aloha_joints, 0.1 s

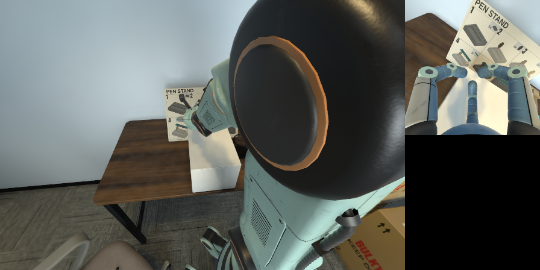R joints 39 -12 138 -18 -15 118, 371 -297 995, 67 -52 -53, -65 -76 -7, 22, tips 0 -19 132, 16 10 132, -16 10 132. Torso joints 128. Base. Head -58 42. Camera 32 139 1384, 40 -63 -67, -85 -53 0
[0.688, -0.206, 2.411, -0.319, -0.256, 2.067, 0.15, 0.000, -0.019, 0.132, 0.016, 0.010, 0.132, -0.016, 0.010, 0.132, 0.128, 0.000, 0.000, 0.000, -1.010, 0.732]

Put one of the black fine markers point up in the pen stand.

[0.542, -0.229, 2.385, -0.333, -0.105, 2.192, 0.15, 0.000, -0.019, 0.132, 0.016, 0.010, 0.132, -0.016, 0.010, 0.132, 0.128, 0.000, 0.000, 0.000, -1.009, 0.732]
